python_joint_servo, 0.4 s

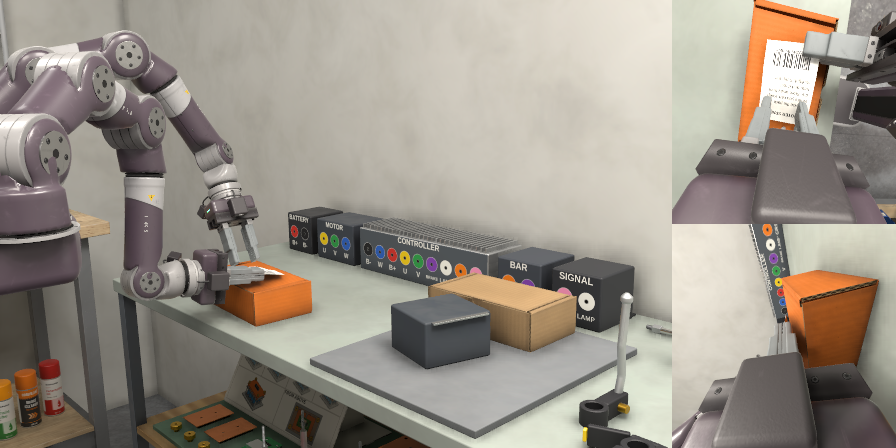R joints -38 57 46 88 38 -91 97, 490 -24 84, 99 0 -14, -14 1 -99, 0. L joints -2 47 20 80 -134 -41 55, 515 68 96, 1 -47 -88, -100 -1 0, 36. Torso joints 805. Base. Camera -153 -1247 464, 55 81 -21, 82 -57 -3
right.servo_j([-0.669, 0.988, 0.798, 1.539, 0.661, -1.581, 1.697])
right.gripper.move(0.000)
left.servo_j([-0.038, 0.828, 0.352, 1.392, -2.343, -0.711, 0.960])
left.gripper.move(0.036)
torso.move(0.805)
base.move(0.000, 0.000, 0.000)

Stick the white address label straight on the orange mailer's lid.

left.servo_j([-0.039, 0.865, 0.363, 1.369, -2.320, -0.692, 0.931])
